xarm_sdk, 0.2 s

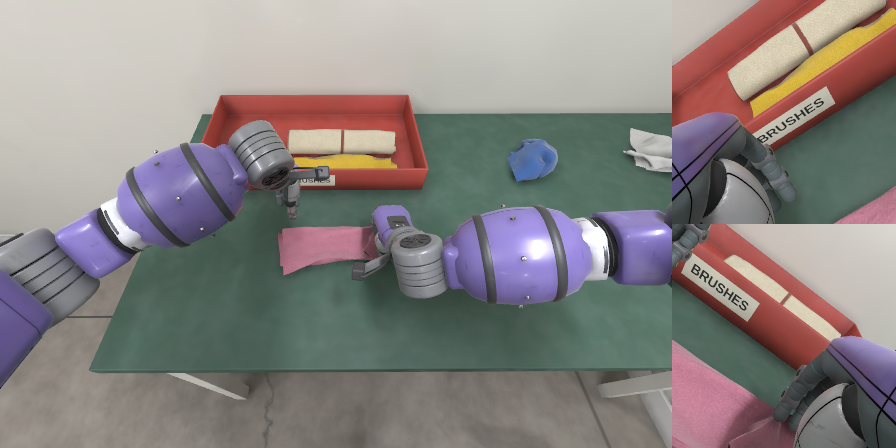R 477 -91 32, 25 1 -97, 97 5 25, 29, tips 15 25 124, 21 69 125, 4 69 126, -13 70 122. L 527 90 74, -14 -1 -99, -99 -6 14, 20, tips 15 -29 124, 21 -65 125, 4 -65 125, -13 -65 122. Base. Head 0 54. Camera 140 0 549, 59 0 -81, 0 -100 0
right.set_servo_cartesian([476.7, -91.4, 32.4, 165.8, 0.2, 92.9])
right.set_gripper_position(261)
right.move_thumb(15.1, 24.6, 124.5)
right.move_index(20.8, 68.9, 125.1)
right.move_middle(3.7, 69.2, 125.6)
right.move_ring(-12.6, 69.8, 121.7)
left.set_servo_cartesian([527.4, 90.1, 73.7, 172.1, -0.1, -86.6])
left.set_gripper_position(180)
left.move_thumb(15.1, -29.3, 124.3)
left.move_index(21.0, -64.7, 125.3)
left.move_middle(4.0, -64.5, 125.3)
left.move_ring(-12.8, -65.1, 122.0)
base.move(0.0, 0.0, 0.0)
head.move(0.1, 54.1)

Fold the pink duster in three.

right.set_servo_cartesian([474.8, -91.4, 24.4, 165.3, 0.3, 93.0])
right.set_gripper_position(262)
right.move_thumb(15.3, 24.4, 124.5)
right.move_ring(-12.6, 69.6, 121.7)
left.set_servo_cartesian([526.9, 90.1, 73.2, 172.1, -0.1, -86.6])
left.set_gripper_position(183)
left.move_thumb(15.3, -28.9, 124.7)
left.move_index(21.1, -64.8, 125.6)
left.move_middle(4.4, -65.2, 125.2)
base.move(0.1, 0.0, 0.0)
head.move(-0.1, 54.1)
